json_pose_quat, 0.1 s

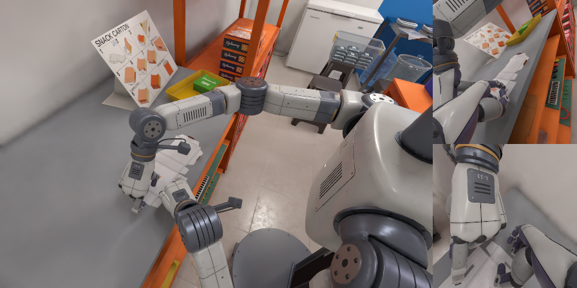R 536 188 23, 3 -16 -99, -18 97 -16, 29, tips 16 16 107, 16 77 107, 6 43 74, -10 40 66, -22 39 59. L 450 155 11, 18 -13 -97, -79 56 -23, 0, tips 33 -78 95, 29 -110 121, 5 -40 64, -10 -37 59, -22 -38 55. Base. Camera 282 397 579, 24 -65 -72, -88 -45 11
{"right": {"position": [0.536, 0.188, 0.023], "rotation": [0.006, -0.090, 0.993, -0.082], "gripper": 0.029, "thumb": [0.016, 0.016, 0.107], "index": [0.016, 0.077, 0.107], "middle": [0.006, 0.043, 0.074], "ring": [-0.010, 0.040, 0.066], "little": [-0.022, 0.039, 0.059]}, "left": {"position": [0.450, 0.155, 0.011], "rotation": [0.052, -0.456, 0.882, -0.102], "gripper": 0.000, "thumb": [0.033, -0.078, 0.095], "index": [0.029, -0.110, 0.121], "middle": [0.005, -0.040, 0.064], "ring": [-0.010, -0.037, 0.059], "little": [-0.022, -0.038, 0.055]}, "base": [0.000, 0.000, 0.000]}

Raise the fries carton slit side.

{"right": {"position": [0.537, 0.186, 0.013], "rotation": [0.007, -0.090, 0.993, -0.080], "ring": [-0.010, 0.040, 0.065], "little": [-0.021, 0.039, 0.059]}, "left": {"position": [0.449, 0.163, 0.007], "rotation": [0.052, -0.455, 0.883, -0.102], "little": [-0.022, -0.038, 0.054]}}
